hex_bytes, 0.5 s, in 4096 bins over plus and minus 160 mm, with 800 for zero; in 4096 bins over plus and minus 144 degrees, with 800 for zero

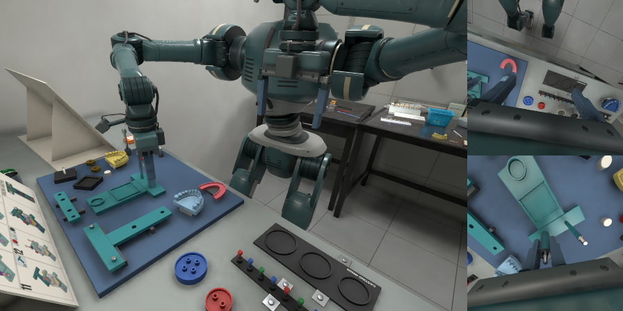R -207 326 527, 1 100 0, -43 0 90, 18. L 114 144 466, 0 100 0, 80 0 -60, 110. Base. Camera 1249, 1 46 89, 100 -3 0

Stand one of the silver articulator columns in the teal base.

7FD7FF805801802800AE3800800800800800800000800800800
